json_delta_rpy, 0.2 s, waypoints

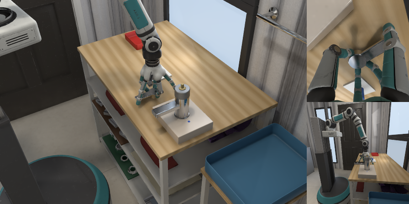R 535 -236 30, 0 0 -100, 16 99 0, 41, tips 0 -29 145, 93 -30 144, 16 23 145, -17 23 145, -93 -30 144. Base. Camera -138 -1143 937, 45 61 -65, 78 -62 -4

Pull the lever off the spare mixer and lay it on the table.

{"arm": {"position": {"x": -0.1, "y": -0.2, "z": -11.0}, "rotation": {"roll": 0.0, "pitch": -0.1, "yaw": 0.0}, "grip": 0.18, "thumb": {"thumb_x": 0.0, "thumb_y": -1.0, "thumb_z": 0.0}, "index": {"index_x": 1.4, "index_y": -0.1, "index_z": -1.2}, "middle": {"middle_x": 0.0, "middle_y": 0.0, "middle_z": 1.0}, "ring": {"ring_x": 0.0, "ring_y": 0.0, "ring_z": 1.0}, "little": {"little_x": -1.4, "little_y": -0.1, "little_z": -1.2}}}
